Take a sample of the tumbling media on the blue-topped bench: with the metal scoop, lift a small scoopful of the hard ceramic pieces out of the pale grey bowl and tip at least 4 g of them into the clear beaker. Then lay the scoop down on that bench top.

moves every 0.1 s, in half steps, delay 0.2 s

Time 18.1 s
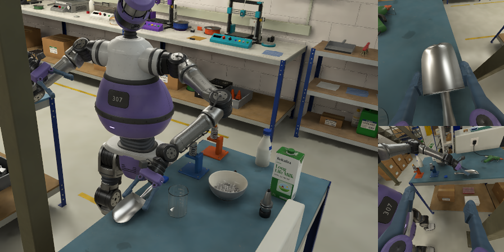C526 R378638609586541470453541422100e314672680 L461710517451562438415481549074e540646605

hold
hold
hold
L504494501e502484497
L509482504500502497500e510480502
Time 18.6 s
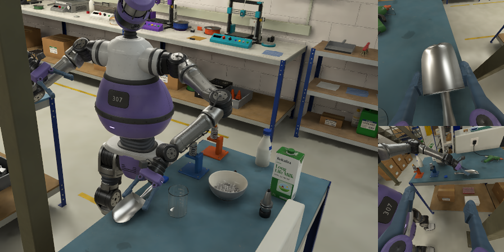C526 R378638609586541470453542422100e314672680 L461710517451561438415481549074e540646605

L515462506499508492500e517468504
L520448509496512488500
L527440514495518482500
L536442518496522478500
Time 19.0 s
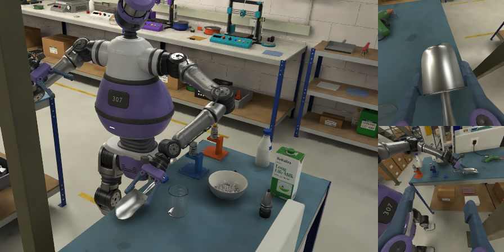C526 R378638609586541470453542422100e314672679 L464702519451563440416486553075e543639606

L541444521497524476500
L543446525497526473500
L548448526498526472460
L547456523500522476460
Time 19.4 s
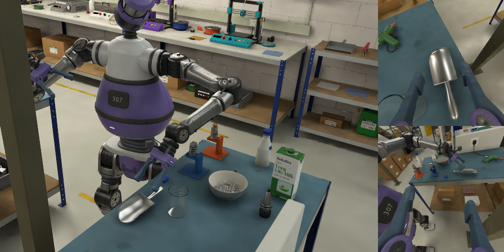C526 R378638609586541470454542422100e314672679 L472691523453569445425501566065e549633610

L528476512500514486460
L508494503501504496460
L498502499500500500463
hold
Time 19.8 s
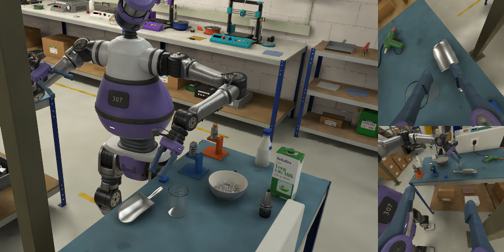C526 R378638609586541470453542422100e314672679 L479684527456575451435512575025e554629615

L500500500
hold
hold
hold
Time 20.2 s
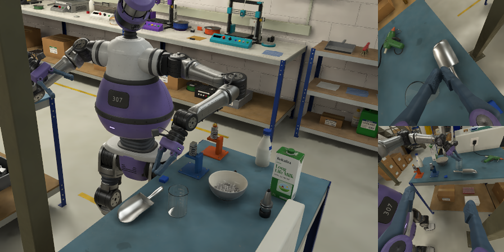C526 R378638609586541470453542422100e314672679 L479684527456575451435511575000e554629615

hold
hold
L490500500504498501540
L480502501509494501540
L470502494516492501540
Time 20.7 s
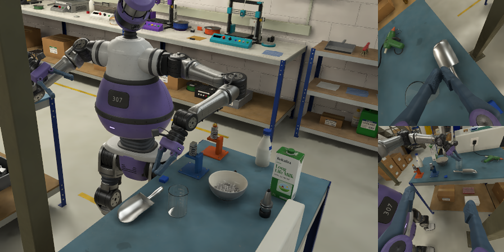C526 R378638609586541470453542422100e314672679 L479684527456575451435511575000e554629615

L464504485525488503540
L464516478530486502540
L471532472532486500540
L479554473530486499536
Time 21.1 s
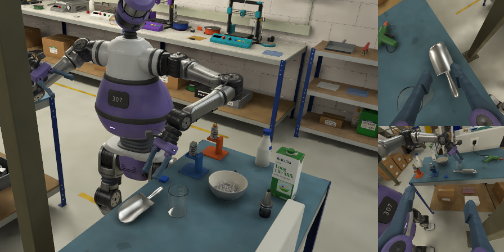C526 R378638609586541470453542422100e314672679 L473684525458580458430501572044e548628609

L488572479527488499500
L493580485523490499500
L497578491516494499500
L499562494506496499500
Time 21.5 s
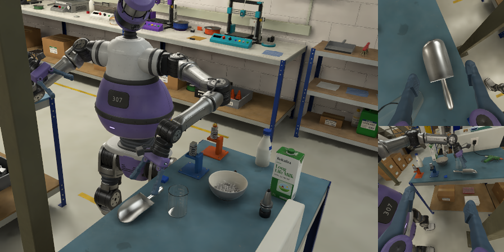C526 R378638609586541470453542422100e314672679 L468696520461588474423485563094e534632599

L501542498501498498496
L500524500
L500512500
hold
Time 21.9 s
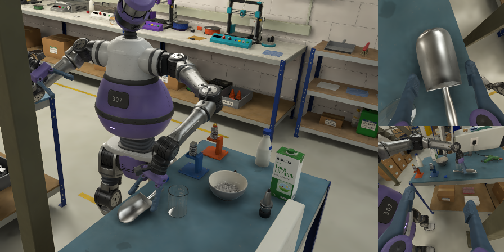C526 R378638609586541470453542422100e314672679 L468710518463590479421481559093e528638596

hold
L500500500
hold
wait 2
L500502500500500500490
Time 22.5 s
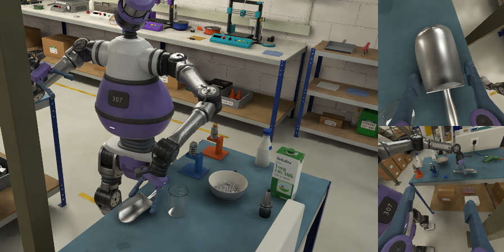C526 R378638609586541470453542422100e314672679 L468711518463591479421481559090e527639596

L500502500500500500460
L500502500500500500460
L500500500500500500460
L500500500500500500460
L500500500500500500490
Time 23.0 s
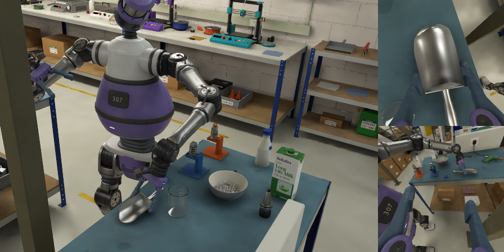C526 R378638609586541470453542422100e314672679 L468712518463591479421481559073e527639596

L500500500500500500490
L500500500500500500490
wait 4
L500494500
L500488500
L500480500
L500476500
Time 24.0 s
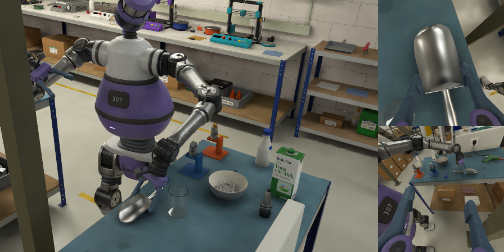C526 R378638609586541470453542422100e314672679 L468711518463591479421481559072e527639596

L500476500
L500480500
L500488500
hold
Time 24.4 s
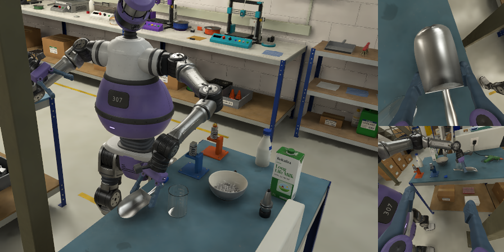C526 R378638609586541470453542422100e314672679 L468706518463591479421481559072e528637596

hold
L502494504500502500500
L507486507498504496500
L512474514497508491500
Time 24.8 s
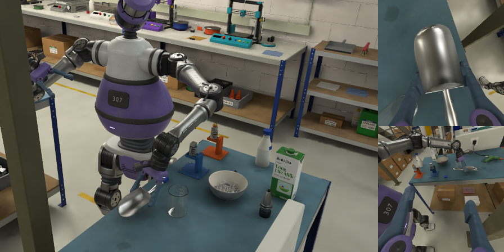C526 R378638609586541470453542422100e314672679 L468705519463591479421481559072e529636596

L517466521498514486500e519466508
L527460528495518482500e525464510
L530456533494520477500
L538456536496522475500
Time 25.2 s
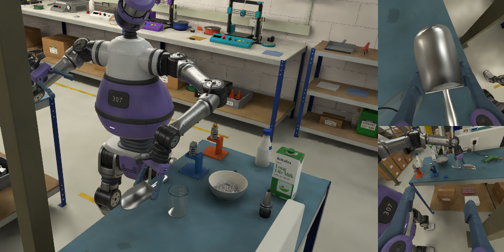C526 R378638609586541470454542422100e314672679 L471699522469593480425489566072e532632598

L543458537497524473500
L547460538497524473500
L550462537499524473500
L556464534501522471500
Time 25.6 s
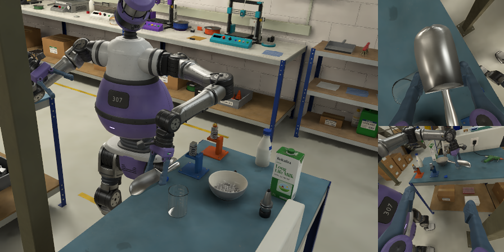C526 R378638609586541470454542422100e314672679 L480690530484597480437506578072e539626602

L560466532501522471500
L562468531502522472500
L565468529503520471500
L568470525505520469500
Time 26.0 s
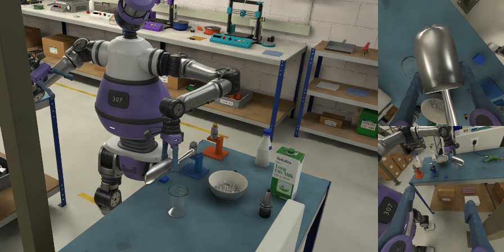C526 R378638609586541470454542422100e314672679 L492682538501598480454518587072e545622607

L568472521506520470500
L572476516506518470500
L572476511506518470500
L573478507507518469500
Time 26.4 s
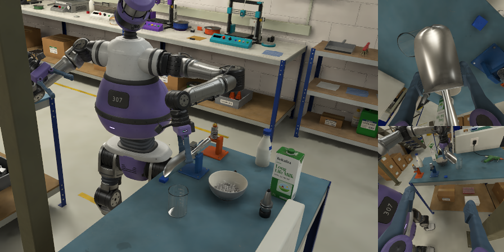C526 R378638609586541470454542422100e314672679 L507675543520596482473523594072e550620611

L575480504507516469500e511492512
L573484500509514470500
L573484497510514468500
L572486494510514468500
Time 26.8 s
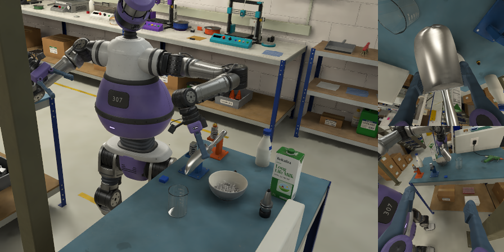C526 R378638609586541470453542422100e314672679 L524671545540590483491522597072e554619615

L569488492510514468500
L567492491511512466500
L564494489511510466500
L561496486512510469500
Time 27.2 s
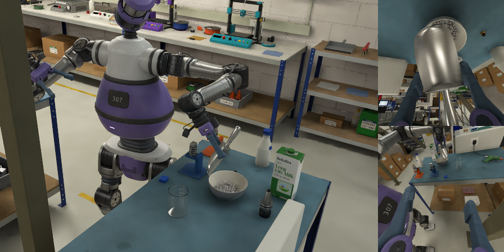C526 R378638609586541470453542422100e314672680 L540668543559580485506514599072e555619616

L557498488512508469500
L547498492509506472500
L535500492508506479500
L524500497506504485500
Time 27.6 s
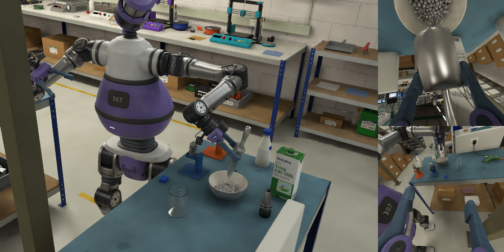C526 R378638609586541470453542422100e314672680 L553668541575565487515502599072e554620615

L514500498504502491500
L506500499502500494500
hold
hold
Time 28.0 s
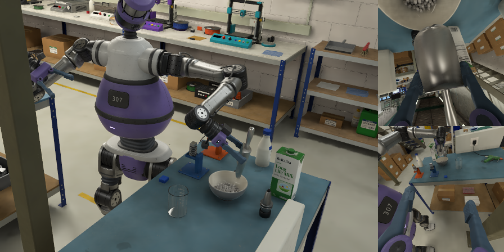C526 R378638609586541470453542422100e314672680 L558668540581557488517496598072e553620614

hold
L496502502498500496500e497494498
L491506503495500489500
L481512503492500480500
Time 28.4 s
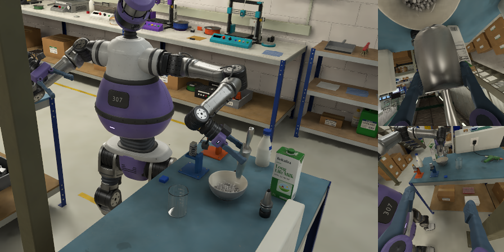C526 R378638609586541470453542422100e314672680 L558668540582556488517496598072e553620614

L474524506491498472500
L472538509489498470500
L474552509491498474500
L474556509494498484500
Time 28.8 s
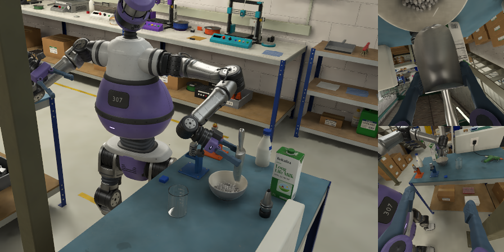C526 R378638609586541470453542422100e314672679 L553672541590541485516500599072e549621610

L474552509
L474536509503500507500
L475518507506500516500
L487508505508500527500
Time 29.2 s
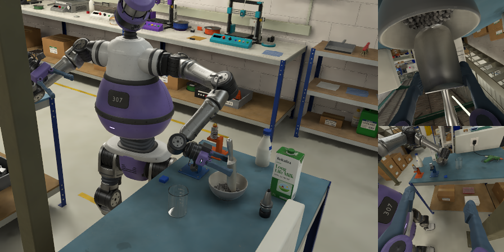C526 R378638608586541470453542422100e314672679 L547684543594532485515501599072e541626603

L500502500510500534500
L512498496512500535500
L521494495512500535500
L527492492510496534500
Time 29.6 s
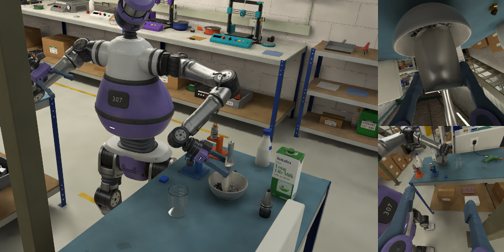C526 R378638609586541470453542422100e314672679 L546685544585551488515498599072e545625606

L527490492508490530500
L527488497507482525500
L524488500505474521500
L525490503503468517500
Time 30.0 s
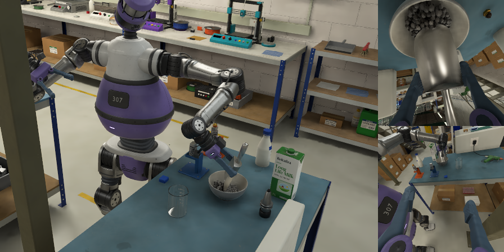C526 R378638609586541470453542422100e314672679 L551683542570571496511494599072e550623611

L524494507501466513500
L522496510500466514500
L522496513499466516500
L520496517499466516500
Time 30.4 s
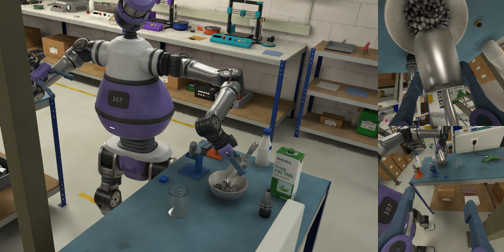C526 R378638609586541470453542422100e314672679 L557682543559579514487492599072e549623610

L518498520499468516500
L515498520497468515500
L514500522494466515500
L510500524494466515500
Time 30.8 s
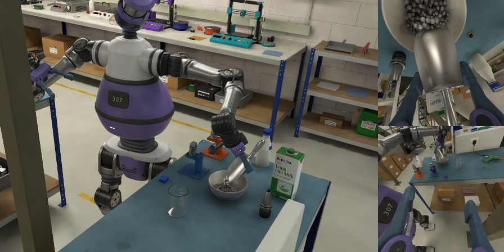C526 R378638609586541470453542422100e314672679 L561681547543586526463490593072e550623611

L507500525493468517500
L504502525491468516500
L501502527491468516500
L498502528490468515500
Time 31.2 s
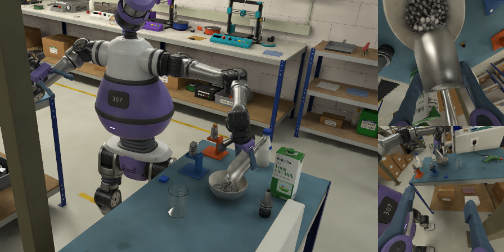C526 R378638609586541470453542422100e314672679 L563681552524592530442489581072e554624615

L496504527490468515500
L493504524487468515500
L490504525485468514500
L487504525485468514500
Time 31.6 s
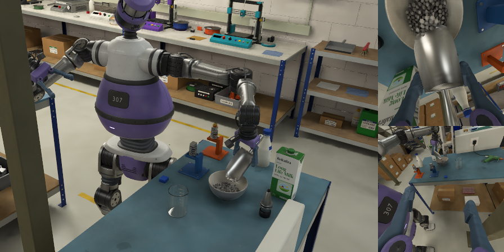C526 R378638609586541470454542422100e314672679 L563682558506596526425487565072e560625622

L485504521484468513500
L483504520484470513500
L482504519482470512500
L480506515480470511500
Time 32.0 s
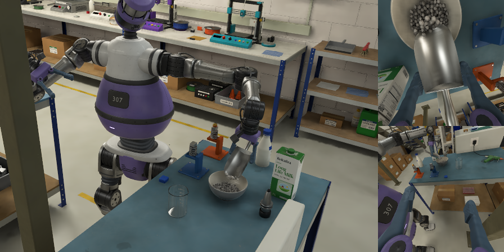C526 R378638609586541470454542422100e314672679 L560683563492599514413486547072e567627634

L478506514479470510500e518518561
L478506511477472508500e517520563
L479506510476474510500e514522561
L478506507474474509500
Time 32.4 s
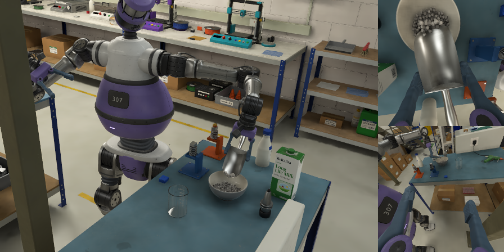C526 R378638609586541470454542422100e314672679 L555685567483598495405485527072e572630647

L478506504474476506500
L482506502472478505500
L484504499472482505500
L490502498479488502500
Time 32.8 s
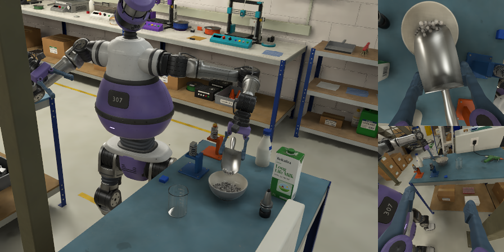C526 R378638609586541470454542422100e314672679 L550686568481594472402484512072e575634660

L495502497487494501500
L497500498494498501500
L500498500497500500500
L500498500
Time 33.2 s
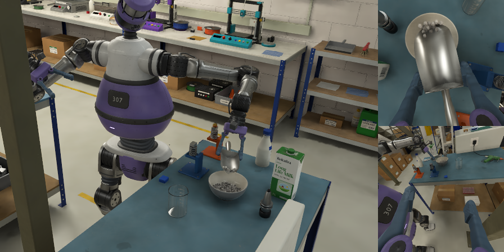C526 R378638609586541470453542422100e314672679 L548687567482589458402483506072e575636669

hold
L500500500
hold
hold
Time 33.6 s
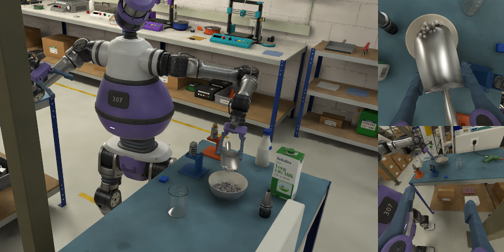C526 R378638609586541470453542422100e314672679 L548687567482589457402483506072e575636669

hold
hold
hold
hold
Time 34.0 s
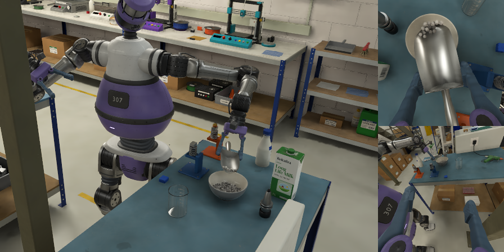C526 R378638609586541470453542422100e314672679 L548687567482589457402483506072e575636669

hold
hold
hold
hold
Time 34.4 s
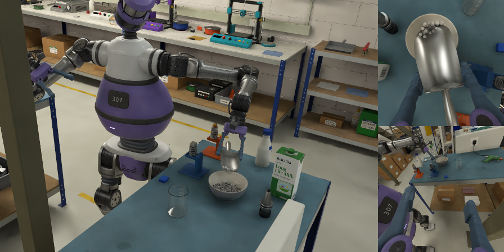C526 R378638609586541470453542422100e314672679 L548687567482589457402483506072e575636669

hold
hold
hold
hold
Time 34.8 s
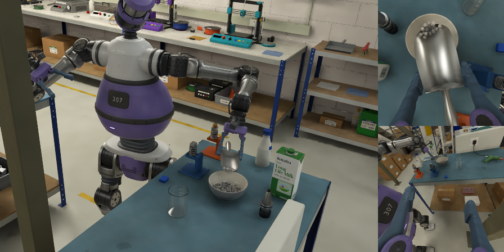C526 R378638609586541470453542422100e314672679 L548687567482589457402483506072e575636669

hold
L498498499
L491492496500496500500
L482484490500492500500
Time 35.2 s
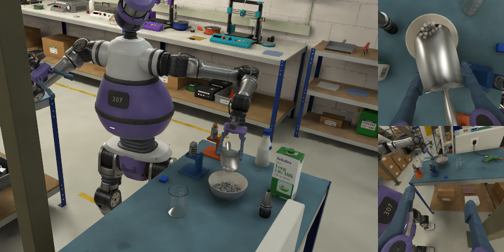C526 R378638609586541470453542422100e314672679 L548687567482589457402483506072e575636669

L466472479502486501500
L450462470500478503500e496496453
L436456463500472503500
L426454456502468504500
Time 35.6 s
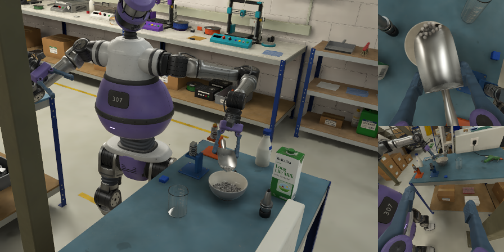C526 R378638609586541470453542422100e314672679 L543682564485589457402482498072e575635665

L420460454503466502500
L417466452503466502500
L417474452502464504500
L417482452500464503500
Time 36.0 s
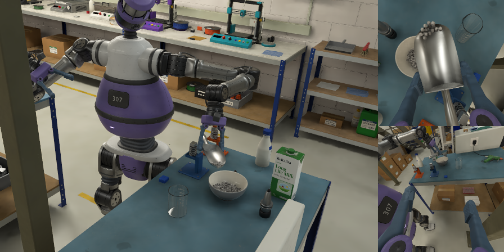C526 R378638609586541470453542422100e314672680 L526673554494589456406481473072e573631649

L418490450502464501500
L417498452503464502500
L418510453502464504500
L422518455500464503500e420480415
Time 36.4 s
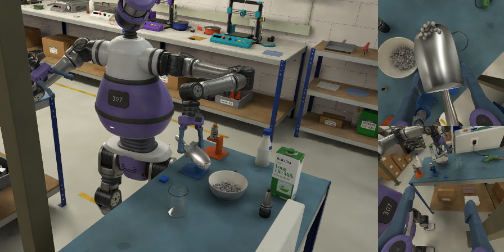C526 R378638609586541470453542422100e314672680 L507670543505590458417480448072e563624626

L425528457502464501500e414484421
L428532460502464501500e413494429
L436538465502468501500e420502444
L449536472502474501500
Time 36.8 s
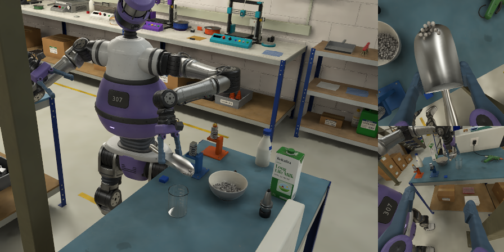C526 R378638609586541470453542422100e314672680 L490675533515592463435481427072e545620607

L468526480502482501500
L481516489500488503500
L491508496499494502500
hold
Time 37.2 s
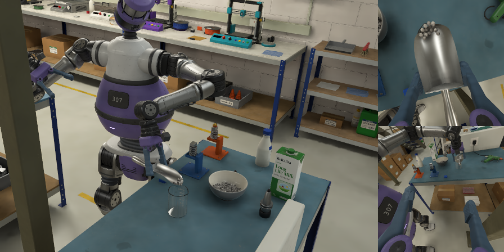C526 R378638608586541470453542422100e314672679 L480682527521592468449482416072e530621597

hold
hold
hold
hold
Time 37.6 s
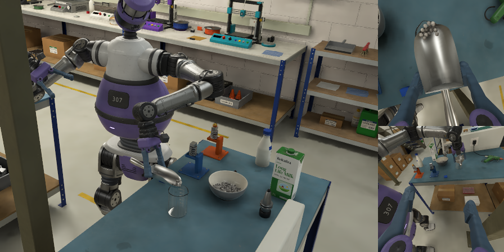C526 R378638609586541470453542422100e314672679 L479683527521592468451482415072e528621596

hold
L503498500
hold
hold
